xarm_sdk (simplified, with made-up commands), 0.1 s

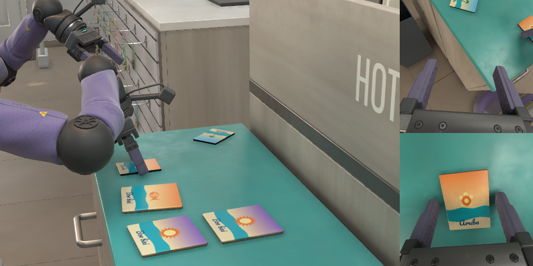R 375 -65 16, 33 1 -94, 4 -100 0, 68. L 357 190 145, 64 -48 -60, -61 -79 -2, 68. Camera 241 -1167 442, 21 92 -32, 97 -23 -3
right.set_servo_cartesian([374.7, -65.0, 15.8, -180.0, -19.3, 2.3])
right.set_gripper_position(845)
left.set_servo_cartesian([357.2, 190.0, 144.8, -177.7, -52.9, -39.6])
left.set_gripper_position(850)

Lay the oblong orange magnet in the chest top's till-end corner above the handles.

right.set_servo_cartesian([374.8, -65.3, 15.7, -179.9, -19.4, 2.3])
right.set_gripper_position(345)
left.set_servo_cartesian([357.2, 190.0, 144.8, -177.7, -52.8, -39.7])
